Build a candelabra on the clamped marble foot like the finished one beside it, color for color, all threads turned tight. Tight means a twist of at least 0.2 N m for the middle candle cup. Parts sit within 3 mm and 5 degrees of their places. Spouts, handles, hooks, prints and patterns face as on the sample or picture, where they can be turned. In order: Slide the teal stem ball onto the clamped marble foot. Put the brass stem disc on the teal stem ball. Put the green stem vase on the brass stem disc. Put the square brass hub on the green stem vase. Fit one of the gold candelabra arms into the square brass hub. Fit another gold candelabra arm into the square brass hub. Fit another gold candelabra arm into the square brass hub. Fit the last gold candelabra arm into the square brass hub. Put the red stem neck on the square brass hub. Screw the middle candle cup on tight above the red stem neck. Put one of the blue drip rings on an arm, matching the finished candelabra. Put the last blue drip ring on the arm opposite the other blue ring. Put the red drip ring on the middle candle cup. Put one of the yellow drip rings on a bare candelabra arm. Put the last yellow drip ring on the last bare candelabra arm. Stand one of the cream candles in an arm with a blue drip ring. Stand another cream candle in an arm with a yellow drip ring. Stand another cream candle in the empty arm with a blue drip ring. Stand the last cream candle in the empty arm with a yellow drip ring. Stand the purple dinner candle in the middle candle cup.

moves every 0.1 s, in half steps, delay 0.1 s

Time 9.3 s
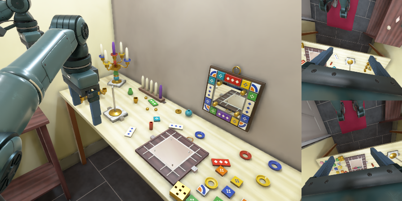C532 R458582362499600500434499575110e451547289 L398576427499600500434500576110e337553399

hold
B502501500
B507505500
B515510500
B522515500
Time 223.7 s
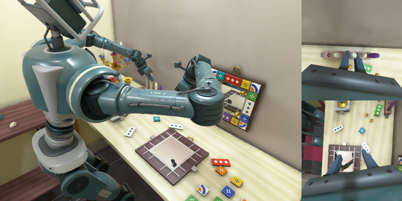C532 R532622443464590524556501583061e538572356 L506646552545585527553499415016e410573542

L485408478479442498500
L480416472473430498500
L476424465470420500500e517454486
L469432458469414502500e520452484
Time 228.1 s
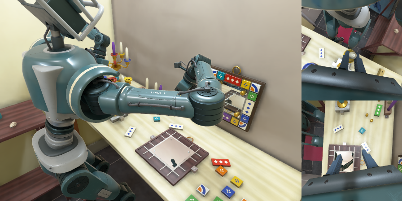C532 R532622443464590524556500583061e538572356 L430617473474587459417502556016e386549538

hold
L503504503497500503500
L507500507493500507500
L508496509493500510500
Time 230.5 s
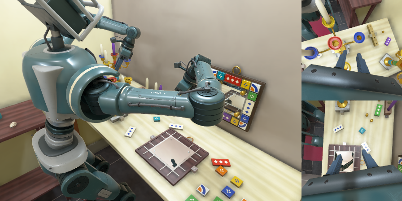C532 R532622443464590524556500583061e538572356 L459613513452588500499500600030e415551534

L565524584499592490503e524510494
L565528581497590491500e514516500
L567530580497592491500e505520506
L565532576495590491500e498522510
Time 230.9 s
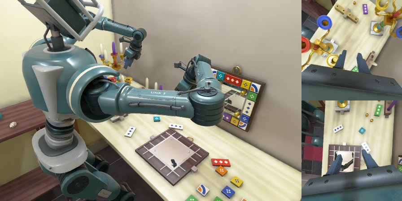C532 R532622443464590524556501583061e538572356 L472619531467591525562501579033e419554534

L567534574493590493500e494526511
L566540573493592496500e493530512
L564544569493590496500e495534513
L560546564494576497500
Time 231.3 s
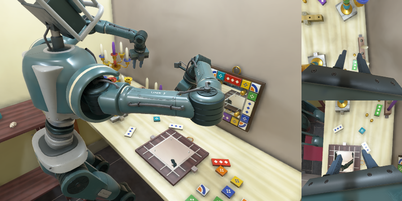C532 R532622443464590524556501583061e538572356 L486627547491594533597501523033e418560537

L555552558496560498500
L547562550496538498500
L538568541499520499500
L525558526
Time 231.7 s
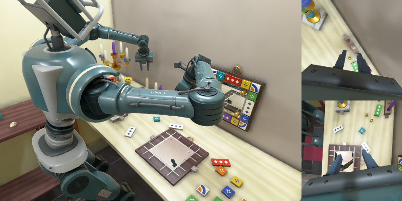C532 R532622443464590524556500583061e538572356 L497639559503595530599501486033e423570536

L511544509
L503528503
L500516500
hold
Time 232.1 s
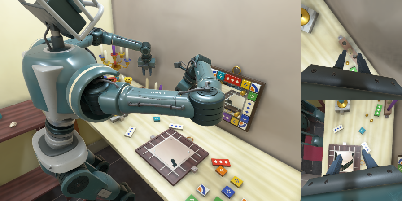C532 R532622443464590524556500583061e538572356 L499647561504595531599500484033e425574536

hold
hold
L500516500e499502499
L497534500e504510499
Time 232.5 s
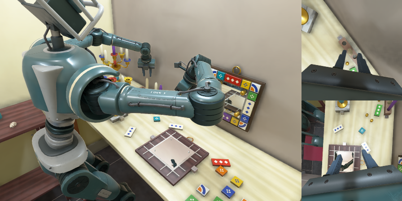C532 R532622443464590524556501583061e538572356 L499648561505595531599500484033e425574536

L497556500e509524497
L499566501
L500556500
L500536500
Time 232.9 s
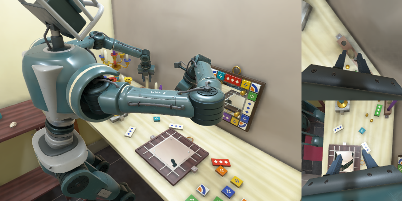C532 R532622443464590524556501583061e538572356 L499661561505595531599500484033e427580535

L500516500
hold
hold
L500500500500500500479
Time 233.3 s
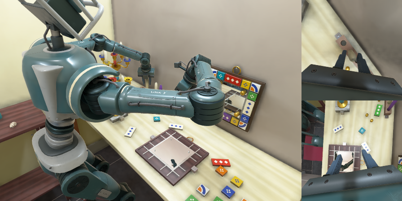C532 R532622443464590524556501583061e538572356 L499663561505595531599500484033e427582535

hold
hold
hold
hold
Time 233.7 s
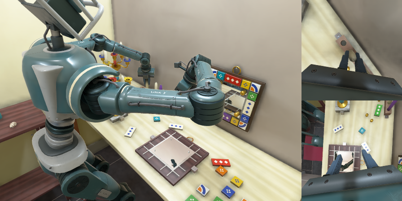C532 R532622443464590524556501583061e538572356 L499663561505595531599500484018e427582535

hold
L500486500
L500470500
L500452500
L499440499
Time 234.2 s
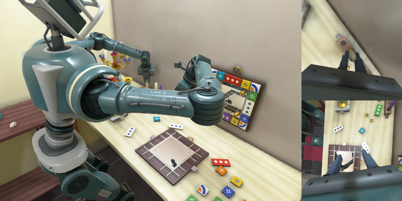C532 R532622443464590524556501583061e538572356 L499657561505595531599500484018e426579536

L490418493497494500500e481452506
L476402484499486501500e473438506
L460394475499472501500e464434506
L447396464499460501500
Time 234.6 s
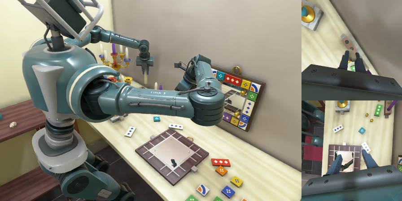C532 R532622443464590524556501583061e538572356 L494637558501595531600500495018e420567537

L434404455499454501500
L425412449497450503500
L420420444496448501500e449454501
L416426439496448501500e445456500
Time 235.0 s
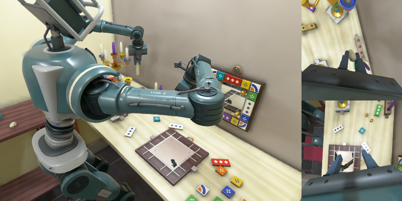C532 R532622443464590524556501583061e538572356 L479617547491596528595500531018e409556538

L411436438497450503500e442464500
L407440433497450503500e439470499
L406448432497448500500e438476498
L403454429497448500500e434480496
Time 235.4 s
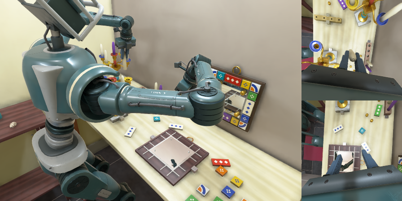C532 R532622443464590524556501583061e538572356 L459604533482596521577501564018e396549538

L402464428497454500500e432486495
L403472429496462501500e432494495
L413488436497476503500e441502495
L428506447499490501500e451508497
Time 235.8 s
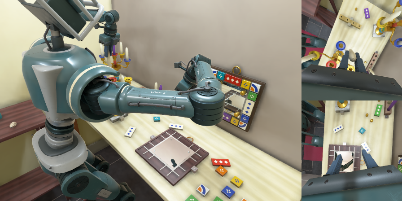C532 R532622443464590524556501583061e538572356 L439598518477596514557501582018e381547537

L457522466499496501500
L481528485
L494524497
L499514499
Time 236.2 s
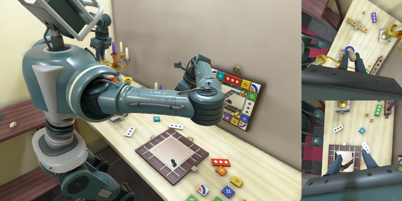C532 R532622443464590524556501583061e538572356 L433603514476596513556502583018e377549537

L501506499
hold
hold
L500500500
L500502500
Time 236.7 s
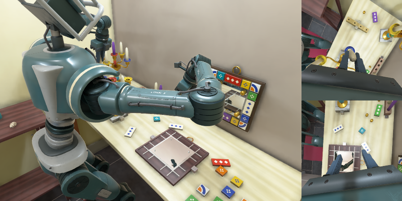C532 R532622443464590524556501583061e538572356 L433603514476596513556502583018e377550537

L502512496501500499500
L504524493
L503532494
L501534499
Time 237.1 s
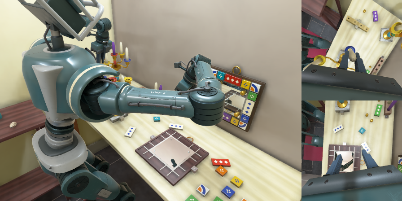C532 R532622443464590524556501583061e538572356 L433608513477596514556501583018e379551538

L500524500
L499512501
L499506501
L499506501
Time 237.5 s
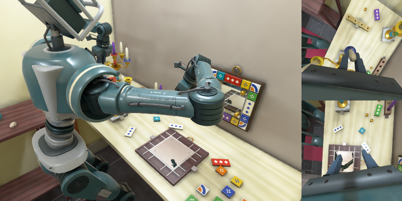C532 R532622443464590524556501583061e538572356 L433612513477596514556501583018e379553539

L500512500
L500516500
L499520501
L499526501
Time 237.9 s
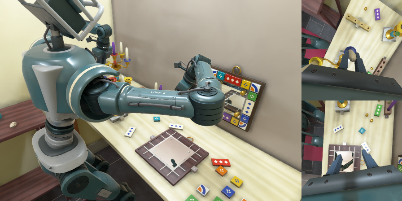C532 R532622443464590524556500583061e538572356 L433614513477596514556501583018e379554539

L499528501499500499500
L499528501e496506501
L499520501499500499500
L499510501
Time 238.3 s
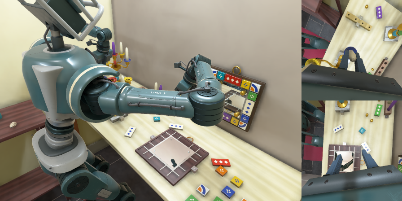C532 R532622443464590524556500583061e538572356 L433618513477596514556501583018e379555540

hold
hold
L501506499503500503500
L503502494507500507500
L506498492510500507500
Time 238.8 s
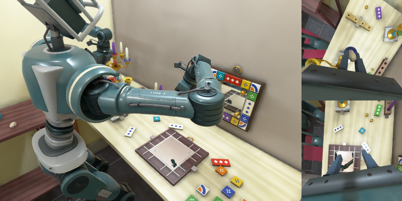C532 R532622443464590524556500583061e538572356 L433618512475596516556501583018e382553539

L504494493510500507500
L503496494
L501498499501500501512
hold
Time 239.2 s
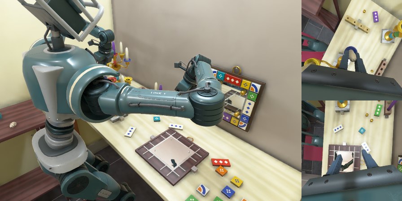C532 R532622443464590524556501583061e538572356 L434617512472594520556499583024e386551539

hold
hold
L500498500
L503488497
L507474496
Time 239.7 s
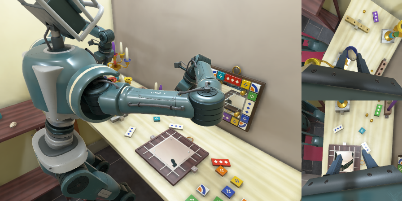C532 R532622443464590524556501583061e538572356 L434616511472594520556499583030e386551539

L517456495
L530446497499504501500
L555454509500512503500
L576470522501522501500e557478488
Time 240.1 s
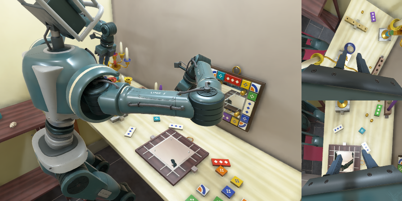C532 R532622443464590524556500583061e538572356 L441606512472594521559500581030e392546537

L592490534501540501500e563488491
L603504543501556501500e567502492
L607518547501566501500e564514495
L606528549503568500500e555520498
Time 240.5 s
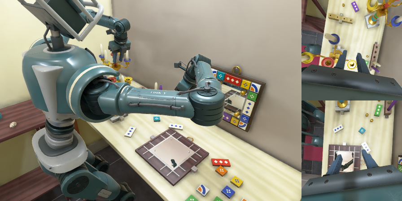C532 R532622443464590524556501583061e538572356 L463606520480593530585501553030e406546535

L606536549503568500500e551524499
L603542549504570499503e545530499
L602548547504570499500e538534500
L598552546504568499500e538536500
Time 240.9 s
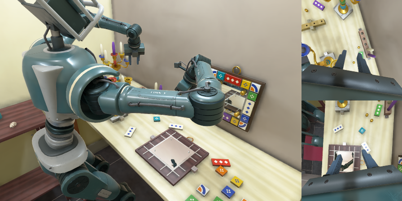C532 R532622443464590524556501583061e538572356 L485615530498593538600500505033e416552534

L593556544504568499500
L591562541503568497500
L585570538503562497500
L574574535503550497500
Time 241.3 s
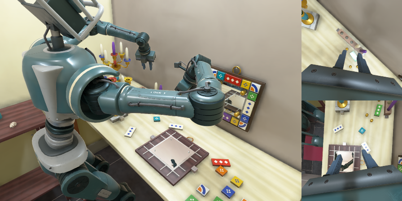C532 R532622443464590524556500583061e538572356 L504628539516592536591500458033e423562535

L560578529501534499500
L543578523501518499500e531542490
L524564511
L508544503
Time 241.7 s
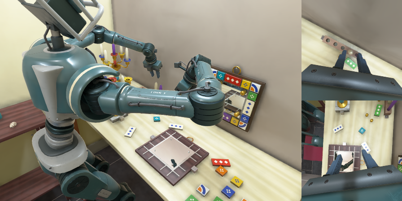C532 R532622443464590524556501583061e538572356 L514643544522592534583501444033e430571533

L501526501
L499514501
L500506500
hold
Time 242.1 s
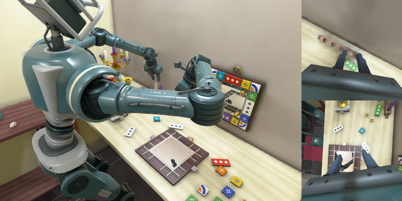C532 R532622443464590524556501583061e538572356 L514647544523591534583500444033e431573533

L500500500
hold
L500502500500502500496
L500514500500508500500
L499530501500512500500
L499552501500510500500
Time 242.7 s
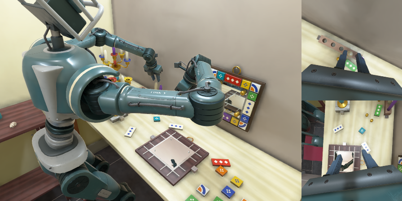C532 R532622443464590524556500583061e538572356 L514649544524591533580500440029e430575533

L500564503
L500556500
L500536500
L500518500
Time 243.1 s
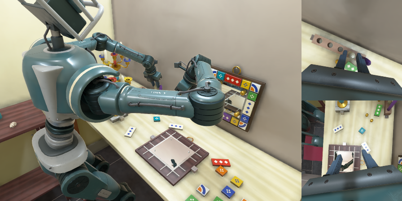C532 R532622443464590524556501583061e538572356 L514661544525591532578500438029e431582532

hold
hold
L501498499500500500483
hold
